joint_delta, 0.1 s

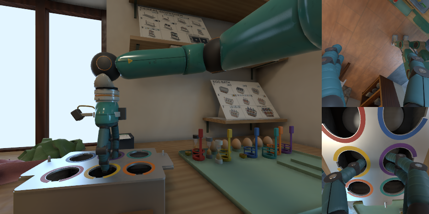R joints 103 68 -81 102 -83 82 -87, 497 -215 94, -1 -1 -100, 80 -60 0, 40, tips 0 -29 145, 12 28 146, -12 29 147. L joints 124 136 -86 127 -68 105 -71, 246 470 242, 0 0 -100, 0 -100 0, 126, tips 0 75 145, 12 -74 147, -12 -74 147. Torso joints 438. Base. Head -46 0. Camera 166 -65 229, 70 -72 0, -72 -70 0

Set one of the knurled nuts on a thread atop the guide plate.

R500500500500500500500503t500498500i500500500m500500500 B500500500
